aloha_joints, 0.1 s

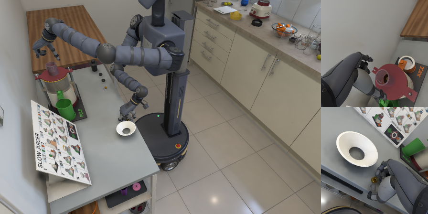R joints 40 -9 -96 95 2 -103 96, 326 166 736, 3 0 -100, 100 1 3, 16, tips 17 25 106, 17 69 108, 6 44 74, -10 40 66, -22 39 60. L joints 102 -6 -84 49 81 -67 25, 653 -145 1094, 0 -1 -100, -84 55 -1, 72, tips 15 13 122, 16 -106 124, 6 -44 74, -10 -40 66, -22 -39 59. Torso joints 657. Base. Camera 560 1033 1718, -34 -63 -69, -90 44 4
[1.772, -0.113, -1.458, 0.847, 1.409, -1.168, 0.432, 0.75, 0.015, 0.013, 0.122, 0.016, -0.106, 0.124, 0.006, -0.044, 0.074, -0.010, -0.040, 0.066, -0.022, -0.039, 0.059, 0.693, -0.154, -1.678, 1.653, 0.032, -1.798, 1.679, 0.17, 0.017, 0.025, 0.106, 0.017, 0.069, 0.108, 0.006, 0.044, 0.074, -0.010, 0.040, 0.066, -0.022, 0.039, 0.060, 0.657, 0.000, 0.000, 0.000]

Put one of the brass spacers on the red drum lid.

[1.774, -0.113, -1.456, 0.844, 1.410, -1.169, 0.430, 0.65, 0.014, 0.001, 0.124, 0.015, -0.095, 0.126, 0.006, -0.044, 0.075, -0.010, -0.040, 0.065, -0.022, -0.039, 0.059, 0.683, -0.155, -1.671, 1.651, 0.020, -1.799, 1.669, 0.13, 0.018, 0.030, 0.106, 0.018, 0.064, 0.108, 0.006, 0.044, 0.074, -0.010, 0.040, 0.066, -0.021, 0.039, 0.060, 0.656, 0.000, 0.000, 0.000]
